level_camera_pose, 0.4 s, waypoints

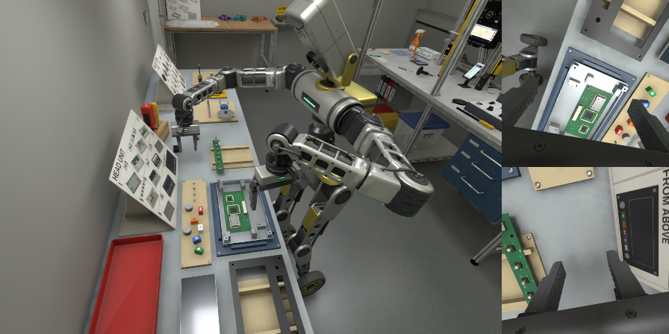R -236 687 929, 1 100 -4, -98 0 -22, 52. L 91 552 515, 0 100 0, -93 0 -37, 110. Base. Camera 1645, 3 64 77, 100 -5 0
R441672482501600496402500478052 L523638379500600500407500463110 B500500500

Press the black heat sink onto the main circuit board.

R422677510500600500403500478052
